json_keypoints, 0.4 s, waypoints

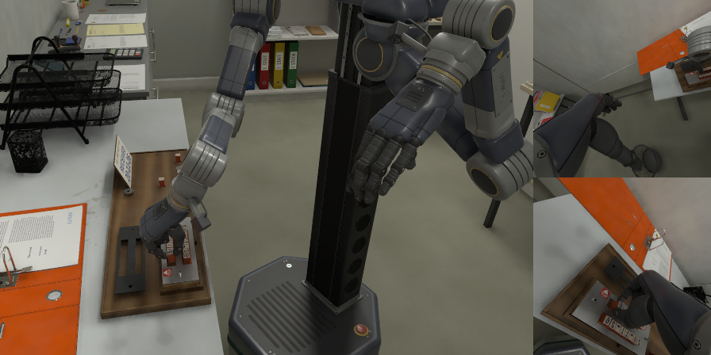R 508 83 806, -24 -12 -96, 90 -41 -17, 2, tips 15 34 124, 16 59 126, 6 44 66, -10 41 59, -21 41 53. L 322 429 1111, 0 0 -100, -100 0 0, 96, tips 15 12 123, 21 -106 124, 4 -106 125, -13 -107 122, -28 -104 102. Base. Camera 810 773 1461, -53 -66 -54, -79 61 4
{"right": {"points": [536.5, 97.4, 921.7, 497.8, 87.9, 808.0, 517.8, 78.7, 804.1], "thumb": [15.0, 34.1, 124.5], "index": [15.7, 58.6, 125.7], "middle": [6.5, 44.1, 66.1], "ring": [-9.5, 41.0, 59.0], "little": [-21.3, 41.1, 53.3]}, "left": {"points": [322.0, 429.8, 1231.2, 263.7, 429.4, 1111.4, 379.7, 429.5, 1111.1], "thumb": [15.0, 12.0, 123.1], "index": [21.1, -105.7, 124.2], "middle": [4.0, -106.2, 125.3], "ring": [-12.5, -106.9, 121.5], "little": [-28.1, -104.4, 102.2]}, "base": [0.0, 0.0, 0.000]}

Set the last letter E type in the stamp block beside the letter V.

{"right": {"points": [537.0, 96.9, 921.0, 500.0, 87.3, 806.8, 517.7, 78.6, 803.5], "thumb": [15.1, 40.6, 122.4], "index": [16.6, 52.3, 123.8], "middle": [6.4, 44.1, 65.8], "ring": [-9.7, 40.6, 59.6], "little": [-20.7, 40.7, 53.9]}, "left": {"points": [322.0, 430.0, 1231.1, 263.7, 429.6, 1111.3, 379.7, 429.6, 1111.0]}}
